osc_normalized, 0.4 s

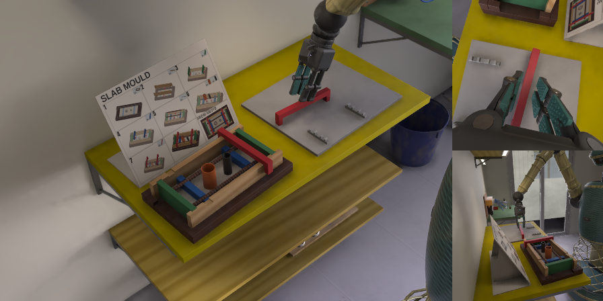R 692 -193 84, 11 37 -92, 96 -29 0, 29. Base. Camera -64 958 1141, 50 -54 -68, -77 -63 -7

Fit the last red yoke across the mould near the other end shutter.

[0.002, 0.004, -0.086, -0.013, 0.003, 0.001, 0.47, 0.000, 0.000, 0.000]
